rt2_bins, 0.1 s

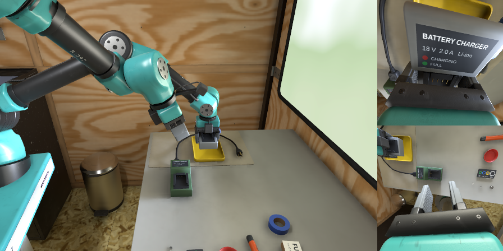R 606 -55 287, 39 13 -91, 10 -99 -10, 39. L 777 230 66, 0 1 -100, 99 -15 0, 75. Camera 505 -630 611, 19 86 -47, 98 -21 0

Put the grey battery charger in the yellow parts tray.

0 128 128 128 128 128 128 150 128 128 121 128 128 128 79
